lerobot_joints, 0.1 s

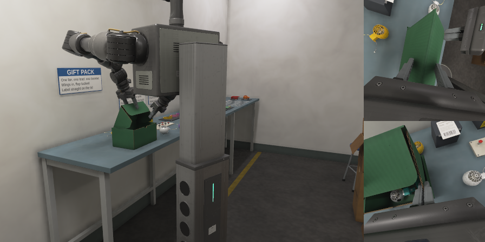R joints 79 41 -113 125 -33 -57 -53, 507 -173 157, 63 23 -74, 33 -94 -2, 3. L joints 98 9 -113 97 -42 2 -69, 515 -47 227, 6 -43 -90, -93 -35 10, 54. Torso joints 864. Base. Camera -870 781 457, 74 -65 -20, -66 -75 0
{"right_j1.pos": 78.5, "right_j2.pos": 40.7, "right_j3.pos": -112.8, "right_j4.pos": 124.7, "right_j5.pos": -32.6, "right_j6.pos": -56.9, "right_j7.pos": -52.7, "right_grip.pos": 2, "left_j1.pos": 98.0, "left_j2.pos": 8.6, "left_j3.pos": -112.7, "left_j4.pos": 96.7, "left_j5.pos": -42.3, "left_j6.pos": 2.3, "left_j7.pos": -68.7, "left_grip.pos": 49, "t1.pos": 863.8, "forward.pos": 0.0, "left.pos": 0.0, "turn_left.pos": 0.0}

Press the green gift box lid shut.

{"right_j1.pos": 78.7, "right_j2.pos": 40.7, "right_j3.pos": -112.8, "right_j4.pos": 124.7, "right_j5.pos": -33.0, "right_j6.pos": -56.8, "right_j7.pos": -52.3, "right_grip.pos": 20, "left_j1.pos": 97.7, "left_j2.pos": 8.4, "left_j3.pos": -112.9, "left_j4.pos": 96.4, "left_j5.pos": -42.3, "left_j6.pos": 2.3, "left_j7.pos": -68.9, "left_grip.pos": 48, "t1.pos": 863.7, "forward.pos": 0.0, "left.pos": 0.0, "turn_left.pos": 0.0}
